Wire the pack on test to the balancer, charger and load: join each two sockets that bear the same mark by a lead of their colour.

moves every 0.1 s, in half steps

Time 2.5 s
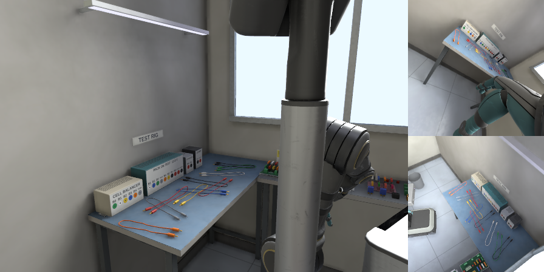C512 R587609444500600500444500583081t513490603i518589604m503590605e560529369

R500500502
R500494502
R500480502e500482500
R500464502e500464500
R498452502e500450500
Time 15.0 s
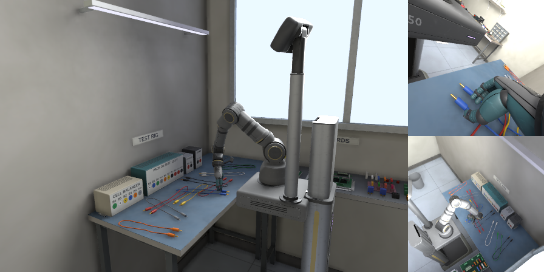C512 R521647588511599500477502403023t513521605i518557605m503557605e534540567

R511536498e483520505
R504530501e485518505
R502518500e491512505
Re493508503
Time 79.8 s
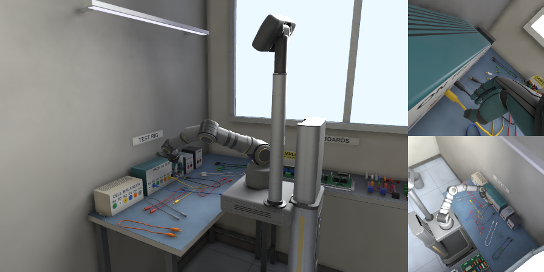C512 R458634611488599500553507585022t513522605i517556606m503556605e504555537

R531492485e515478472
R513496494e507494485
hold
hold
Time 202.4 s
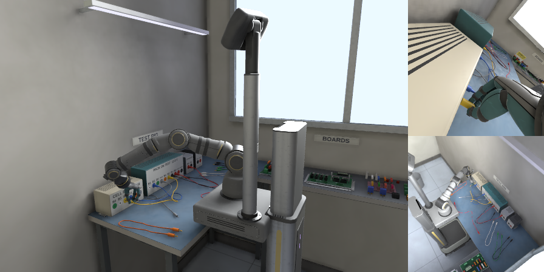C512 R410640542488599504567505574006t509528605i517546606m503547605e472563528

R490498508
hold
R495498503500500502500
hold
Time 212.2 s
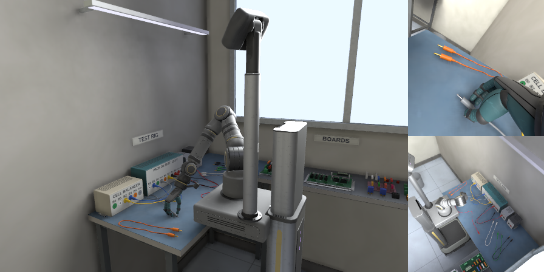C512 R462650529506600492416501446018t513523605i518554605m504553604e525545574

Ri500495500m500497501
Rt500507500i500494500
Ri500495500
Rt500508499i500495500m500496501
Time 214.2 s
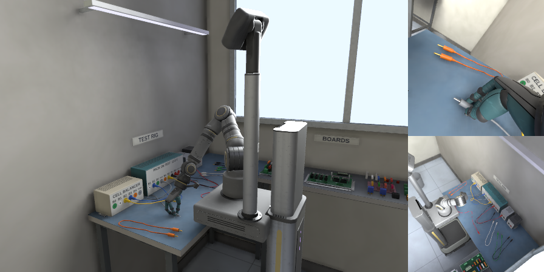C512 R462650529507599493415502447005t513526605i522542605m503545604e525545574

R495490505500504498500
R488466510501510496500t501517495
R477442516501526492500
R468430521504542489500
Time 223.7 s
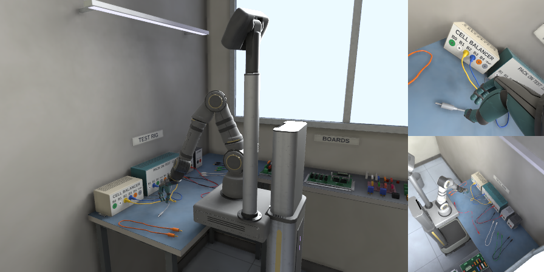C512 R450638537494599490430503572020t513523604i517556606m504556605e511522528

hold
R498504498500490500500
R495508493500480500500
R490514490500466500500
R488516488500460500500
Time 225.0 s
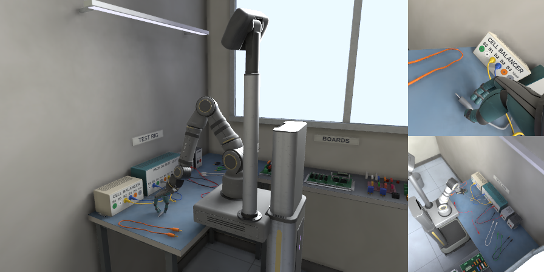C512 R447649532499599489407503536020t513523604i517556606m504556605e502530543

Re487520526
R502512500498500500500
hold
hold
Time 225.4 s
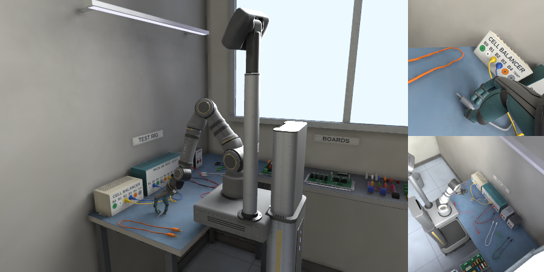C512 R447650532498599490407502536019t513523604i517555605m504554604e501532546

Rm500503502
Ri501502500
R502512498
R503512496m499504503
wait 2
Rm500504504
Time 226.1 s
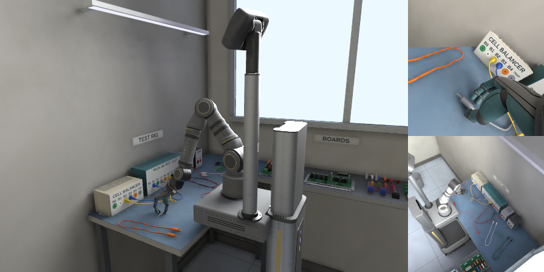C512 R447650532498599490407501536019t512523604i518556605m503554604e501532546

Ri500502501m500505504
Rt501500501
Rt501502501i500499501m500501503
Rt500505500i500495500m500497501
R502512498t500507500i500494500
Rt500508499i500493499m500496500
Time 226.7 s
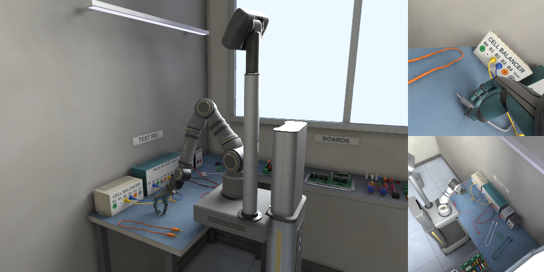C512 R446650532497599490407501536014t512526605i518553606m503552605e501532546

Rt500507499i500492499
Rt500507499i499492499m500496500
Rt500505500i499492499m500496501
Rt500499500i499496499m500496501
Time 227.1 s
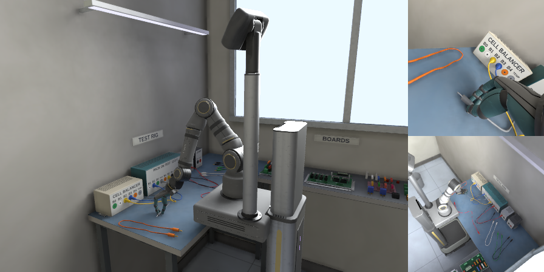C512 R446650533497599490407501536007t512531605i518551607m503549605e501532546

Rt501504498i500493497m500500499
Rt501510496i499490496m500499499
Rt502515495i499489496m501497499
hold
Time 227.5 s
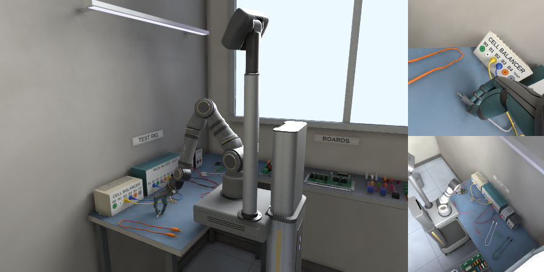C512 R446650532497599490407501536005t512532604i518550606m503549604e501532546

hold
R507512497m500497499
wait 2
R507494505497504495500e512494500
R509476516495512491500e527476484
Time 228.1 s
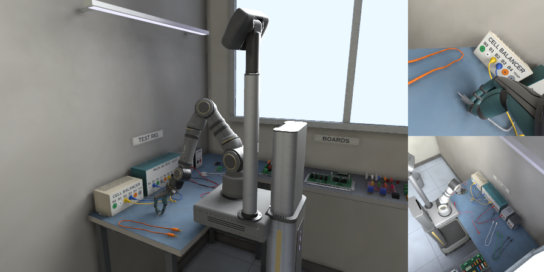C512 R446650532498599489407502537005t513533604i517550606m504550605e502532546

R504458533494526487500e536462456
R497448540493538484500
R489452541491544484500
R485460536488546486500
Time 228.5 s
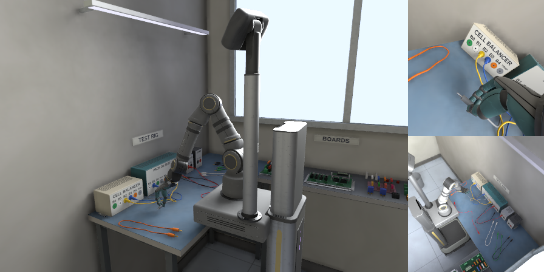C512 R447643538504599485416511554005t512532604i517550606m504549605e507526537

R482468535488546490500
R481474537486550489500
R483478538486552489500
R483482538486554489500
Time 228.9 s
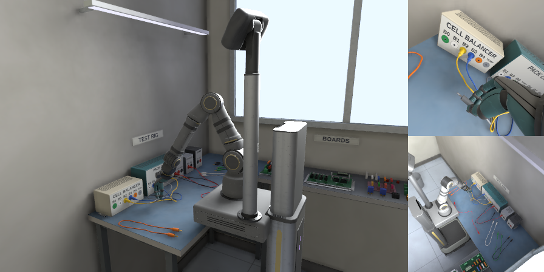C512 R443637544504597476437521574005t512532604i517550606m504549605e508525534

R483484538489556494500
R481488537492556497500
R480490535496556499500
R478492533498556500500
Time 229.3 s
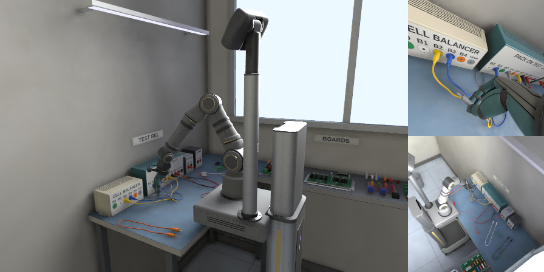C512 R440635550498595470465528590005t512532604i517550606m504549605e506526537

R478492531502556502500
R478496531506558503500
R477498526509556504500
R477502524512556502500
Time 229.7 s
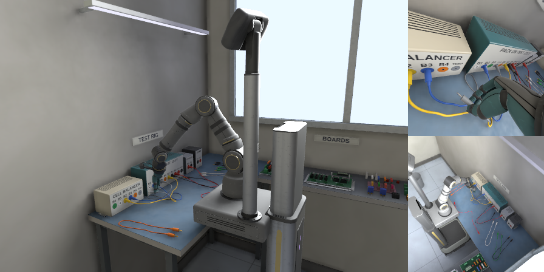C512 R436634556487596475498525597005t512532604i517550606m504549605e501528536

R476504522514554500500
R476508520516554499500
R475512514519552497500
R476516510519550495500
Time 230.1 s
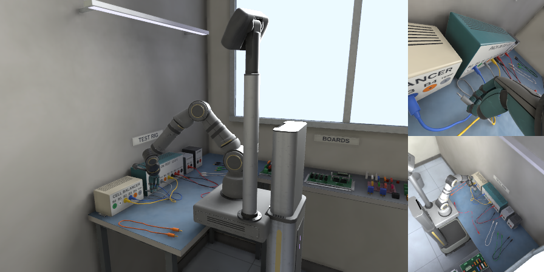C512 R431635560481598489530516594005t512532604i517550606m504549605e493534535

R477518504517544495500e446548495
R482520499513534494500
R488518498509524495500
R493516495507514497500
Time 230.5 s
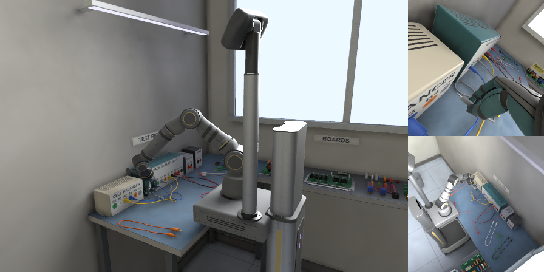C512 R428639560484599502551507586005t512532604i517550606m504549605e485541533

R496510497504508499500
hold
R500502500
hold
hold
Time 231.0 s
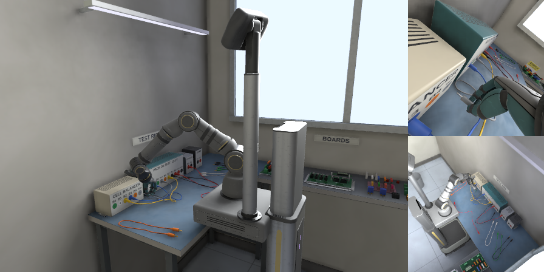C512 R427640560484599505554505584005t512532604i517550606m504549605e483543533

R493498505496502497500
R487498506495506495500
R480498509493508493500
R480500509493508493500
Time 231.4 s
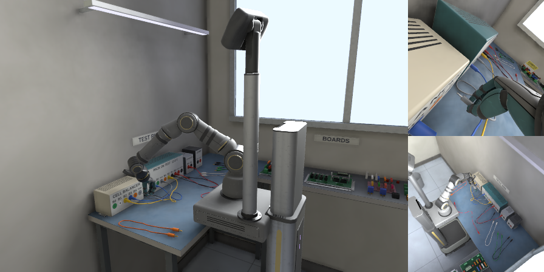C512 R425640560487599503557505582005t512532604i517550606m504549605e482546534

R482500509495506495500
R484500509
R486500510
R488498510
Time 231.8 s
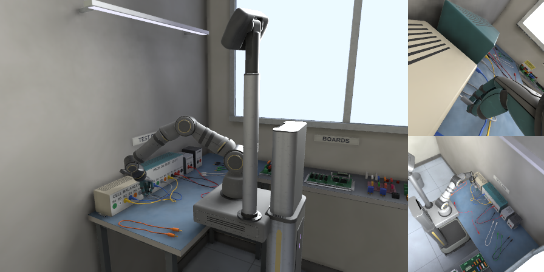C512 R422640562489599501559506580005t512532604i517550606m504549605e479549535

R490500508
R493498507
hold
hold
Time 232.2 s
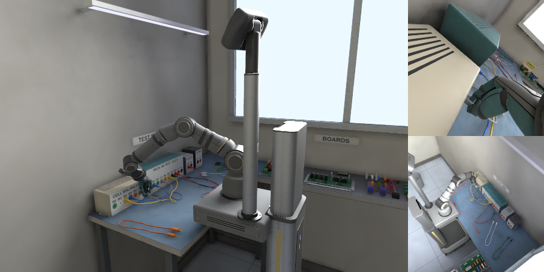C512 R421640562489599501559506580005t512532604i517550606m504549605e479550535

hold
R493500503t503515494i500487495m500495498
R491500506i500486495
R488500508t503516494
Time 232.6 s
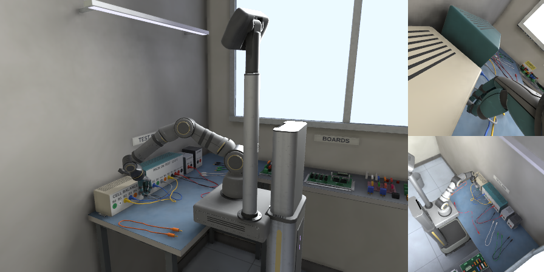C512 R420640563489599501559506580005t512532604i518550606m503549605e478551535

R490500508
hold
R493498505
hold
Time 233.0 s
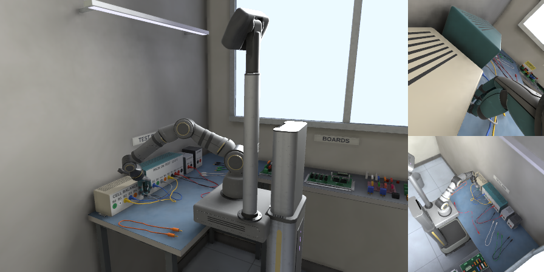C512 R420640563490599501559506580004t511532604i519549606m503549605e478552535

hold
R498500502t503514495i498488496m500496499
R502500500500502502500t502505498i499495498m500500499
R506502499500508500500t502495500i499502499m500504500
R511504496500518500500t501492500i500505499m500505500
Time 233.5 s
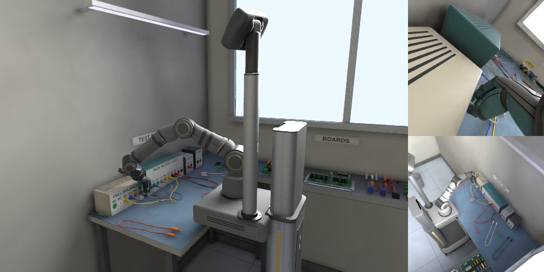C512 R420640563489599501562506579009t512530604i518551606m503551604e478552535

R515506495500524498500t501492500i500505499m500505501
R518506493500526500500
R513504496498518500500t500498500m500501500
hold
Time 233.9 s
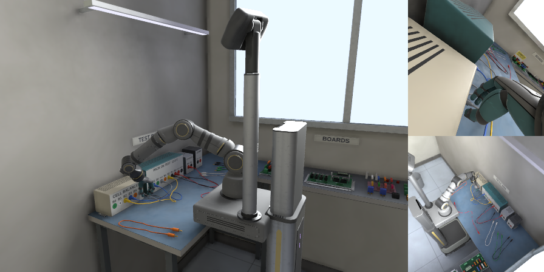C512 R422641562490599502572506570019t513524604i518555605m503555605e477553535

hold
hold
Rt500505500i500497500m500496500
hold
Ri500496500m500495500
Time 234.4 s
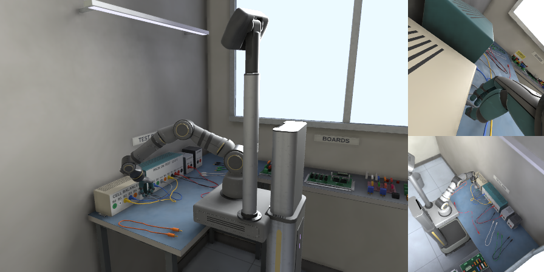C512 R422641562490599502572506569012t513527604i518553605m503552605e477553535

Rt500504500i500496500m500495500
Rt500504500i500496500m500495500
Rt500504500i500496500m500495500
Rt500504500i500496500m500495500
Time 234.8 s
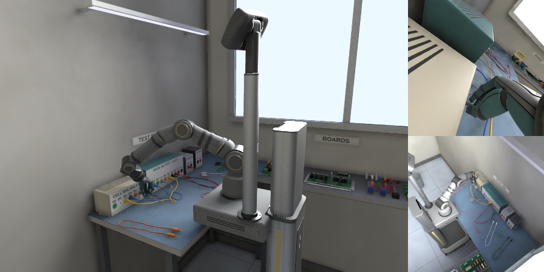C512 R422641562490599502572506569005t513530605i518548605m503547606e477553535

Rt500499500i500496500m501494500
Ri500496500m501494499
Ri500495500m500493499
Ri500495500m500493499
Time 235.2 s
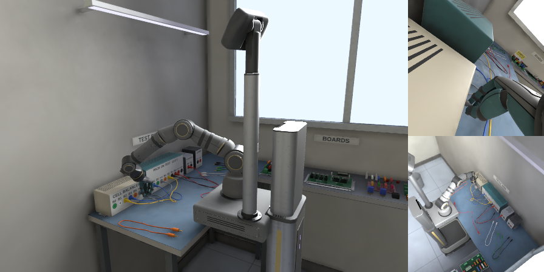C512 R423641562490599502572506569003t513528605i518544606m503543607e477553536

Rt500503500i500498500m500497499
Rt501510497i499495498m501496497
Rt502517495i499491496m501494496
Rt502521493i499489495m501492496
hold
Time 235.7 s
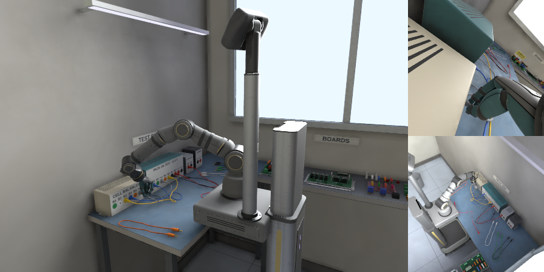C512 R423641562490599502572506569000t513530605i518543606m504542606e477553535

R500500502
Rm500492496
hold
Ri498488495
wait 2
R497496504
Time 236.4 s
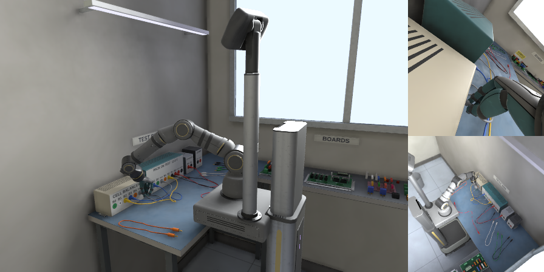C512 R423642562490599502572506569000t512531605i519543606m503542606e477553535

R493494507
R486494510
R482494511
R482494511
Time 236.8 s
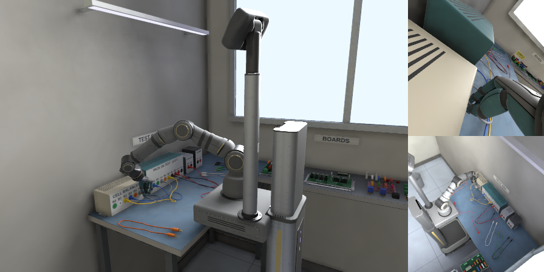C512 R422641563490600502572506569000t512531605i519544606m503542606e477554536

R484494509
R484496507
R484500507
R486504508
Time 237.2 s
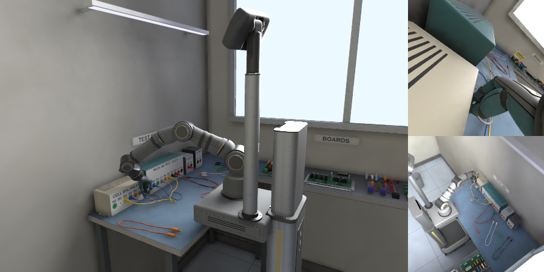C512 R421641563491600502572505569000t511532605i519544606m503543606e476555536

R486506508
R485504505
R485500505
R487498506
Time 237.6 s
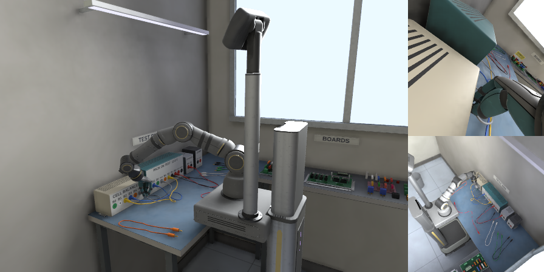C512 R421641563491600502572505569000t511533605i519545606m503543606e476556536

R491496506
R495496505
R499498504
R499498504
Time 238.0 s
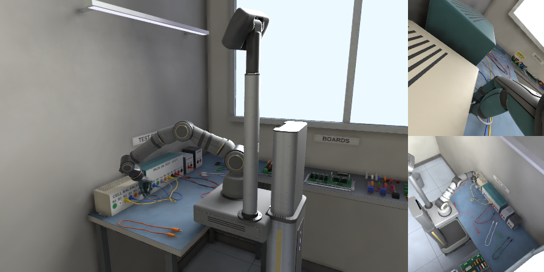C512 R421641563491600502572506569000t511532605i519544606m503543606e477555536

R499498504
hold
hold
R491498505
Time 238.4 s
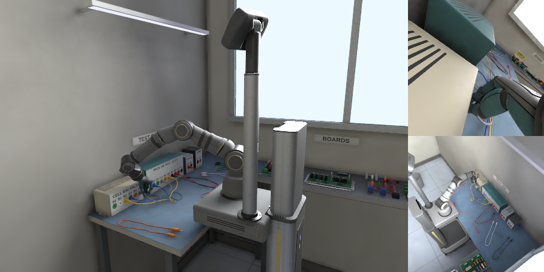C512 R421641563490599502572506569000t511532605i519544606m503543606e477554536

R487498506
R483500505
R481502505
R481504503
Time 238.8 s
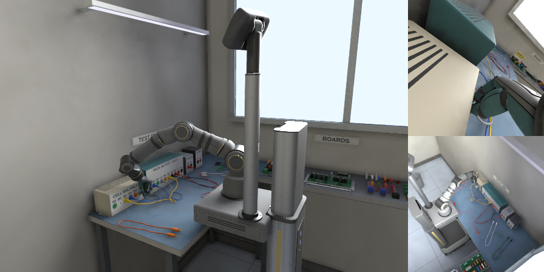C512 R421641563491600502572505569000t511533605i519545606m503543606e476556536

R482502501
R481498503
R483492503
R486492508
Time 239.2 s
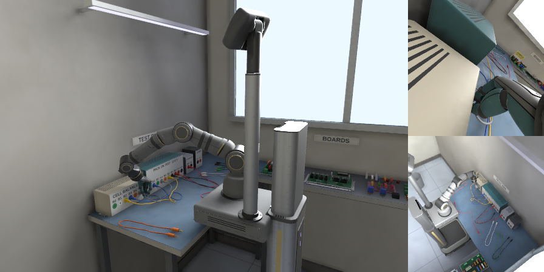C512 R421641563491600502572505569000t511533604i519546607m503543606e476556535

R488494512
R489498514
R491500515
R494500511
